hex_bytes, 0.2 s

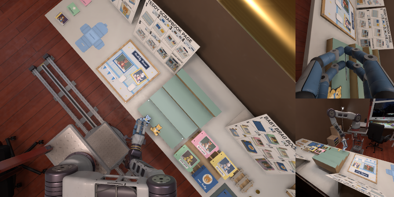R -58 1086 -80, 14 45 88, 40 -84 36, 0, tips 18 -7 146, 18 6 147, -18 10 147, -18 -5 146. Base. Camera 1192, -1 100 6, 100 1 0

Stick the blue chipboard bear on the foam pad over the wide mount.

9DC80395583280582EFFF800800800800800800800800800800800800800800800
